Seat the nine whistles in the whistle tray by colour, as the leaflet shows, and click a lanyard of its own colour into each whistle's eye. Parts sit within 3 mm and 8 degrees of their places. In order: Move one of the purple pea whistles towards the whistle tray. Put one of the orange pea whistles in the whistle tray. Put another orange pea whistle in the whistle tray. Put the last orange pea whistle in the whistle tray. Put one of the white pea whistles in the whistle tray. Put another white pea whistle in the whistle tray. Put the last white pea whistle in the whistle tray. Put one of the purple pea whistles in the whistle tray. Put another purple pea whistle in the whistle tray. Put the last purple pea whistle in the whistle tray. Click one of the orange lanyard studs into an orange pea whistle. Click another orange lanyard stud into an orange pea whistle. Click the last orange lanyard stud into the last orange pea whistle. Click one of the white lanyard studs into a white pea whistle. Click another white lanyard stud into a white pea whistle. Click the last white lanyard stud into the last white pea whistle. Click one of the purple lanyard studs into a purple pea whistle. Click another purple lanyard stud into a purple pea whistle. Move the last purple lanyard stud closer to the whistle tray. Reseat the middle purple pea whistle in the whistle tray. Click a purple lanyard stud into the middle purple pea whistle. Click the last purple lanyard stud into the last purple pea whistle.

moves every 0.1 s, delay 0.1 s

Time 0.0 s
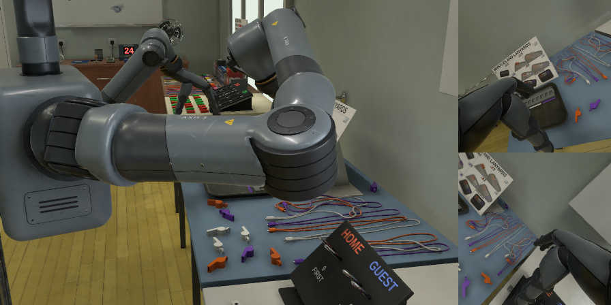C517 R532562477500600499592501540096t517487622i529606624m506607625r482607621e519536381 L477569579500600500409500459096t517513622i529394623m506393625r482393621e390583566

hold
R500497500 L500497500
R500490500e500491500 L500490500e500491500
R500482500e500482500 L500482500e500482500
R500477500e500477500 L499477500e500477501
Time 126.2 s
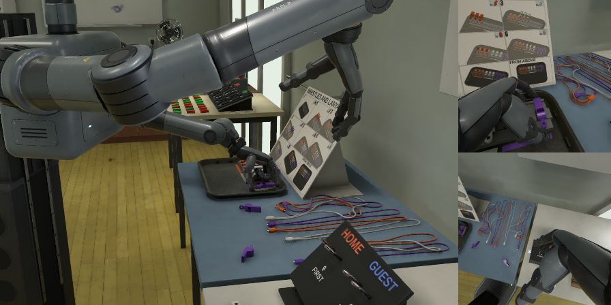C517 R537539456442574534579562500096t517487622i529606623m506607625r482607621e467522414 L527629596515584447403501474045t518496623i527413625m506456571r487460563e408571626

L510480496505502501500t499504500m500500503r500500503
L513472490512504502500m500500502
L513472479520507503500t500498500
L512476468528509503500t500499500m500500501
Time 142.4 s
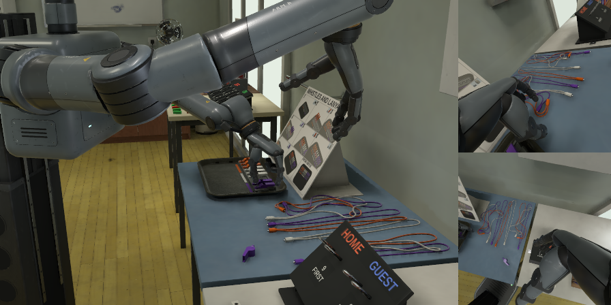C517 R537539456442574534579562500096t517487622i529606623m506607625r482607621e467522414 L527615572499598481406505533033t517487623i527420625m506456575r487460567e432550638

L496502560482473503500
L495504560483475502500
L495508556486478500500
L495512546489482499500e481501497
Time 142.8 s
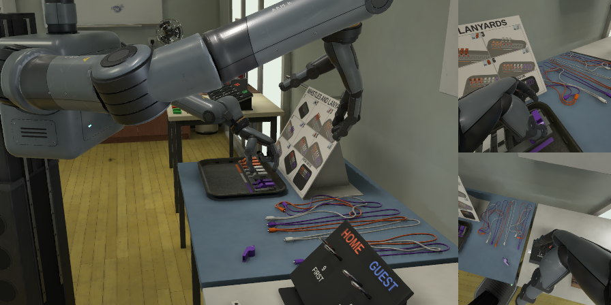C517 R536539456442574534579562500096t517487622i529606623m506607625r482607621e467522414 L526615597507589455400503492033t517487623i527420625m506456575r487460567e415547639

L496512529493489499500e490502498
L498509512497495499500e495504498
L499505503499498500500e498505498
L500502500
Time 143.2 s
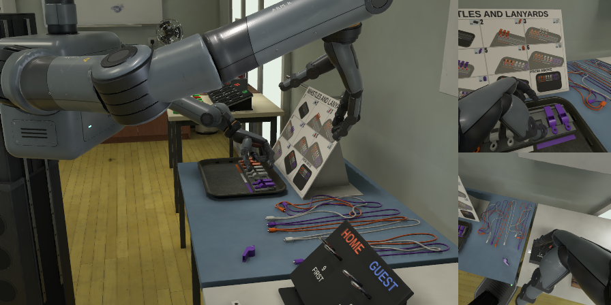C517 R536539456442574534579562500096t517487622i529606623m506607625r482607621e467522414 L524619611517583447404503474033t517487623i527420625m506456575r487460567e409547638

hold
hold
hold
L500499492502502500500t500506500i501495500
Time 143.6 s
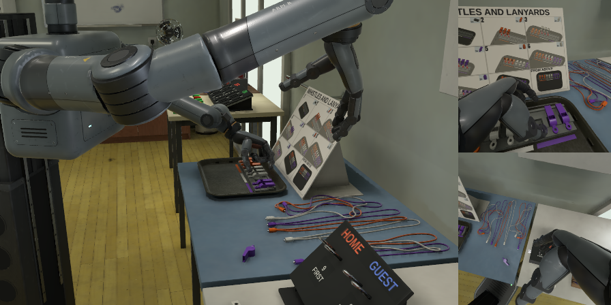C517 R537539456442574534579562500096t517487622i529606623m506607625r482607621e467522414 L524620611517583446404502473033t517487623i527420625m506456575r487460567e409548638

L501498482504506500500t500511500i501489500
L503497467508512501500t500512500i501488500
L504497453512518501500
L504496444516523500500
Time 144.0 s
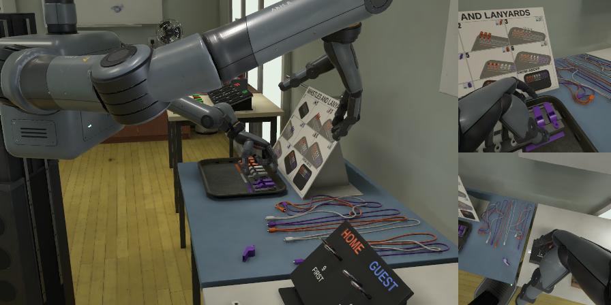C517 R536539456442574534579562500096t517487622i529606623m506607625r482607621e467522414 L525619601509587452401503486048t517497624i528409625m506456575r487460567e411550638

L504495440518527498500
L504495442519528496500
L503495445519528494500
L502496447518528492500
